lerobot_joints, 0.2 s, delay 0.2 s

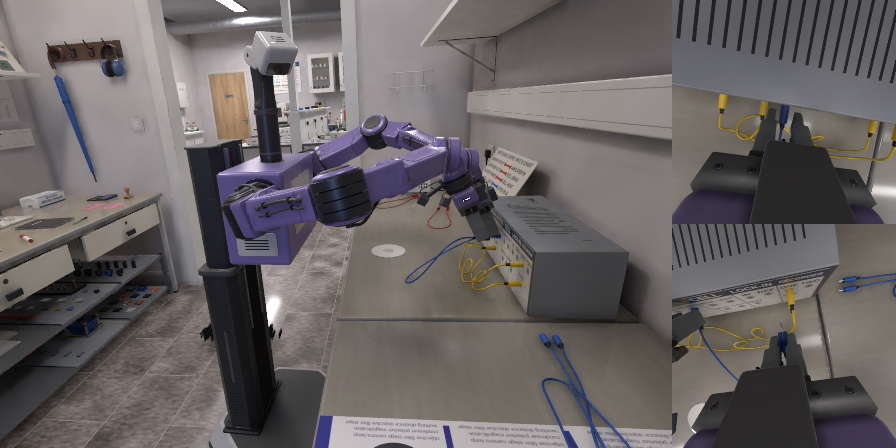R joints 109 38 83 97 -68 -95 88, 592 -132 172, 42 0 -91, 1 -100 0, 11. L joints 119 8 54 70 -54 -69 76, 658 40 123, 42 0 -91, 1 -100 0, 23. Torso joints 628. Base. Camera 397 -1003 486, -16 94 -31, 99 15 -6
{"right_j1.pos": 108.6, "right_j2.pos": 38.3, "right_j3.pos": 82.8, "right_j4.pos": 97.3, "right_j5.pos": -67.8, "right_j6.pos": -95.1, "right_j7.pos": 88.0, "right_grip.pos": 12, "left_j1.pos": 118.5, "left_j2.pos": 8.4, "left_j3.pos": 54.3, "left_j4.pos": 70.4, "left_j5.pos": -53.6, "left_j6.pos": -69.2, "left_j7.pos": 75.7, "left_grip.pos": 25, "t1.pos": 627.7, "forward.pos": 0.0, "left.pos": 0.0, "turn_left.pos": 0.0}

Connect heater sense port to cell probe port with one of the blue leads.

{"right_j1.pos": 107.9, "right_j2.pos": 31.8, "right_j3.pos": 82.4, "right_j4.pos": 92.8, "right_j5.pos": -68.4, "right_j6.pos": -94.3, "right_j7.pos": 89.7, "right_grip.pos": 0, "left_j1.pos": 131.0, "left_j2.pos": 19.6, "left_j3.pos": 54.3, "left_j4.pos": 89.2, "left_j5.pos": -51.9, "left_j6.pos": -72.3, "left_j7.pos": 80.9, "left_grip.pos": 25, "t1.pos": 627.2, "forward.pos": 0.2, "left.pos": 0.0, "turn_left.pos": 0.0}
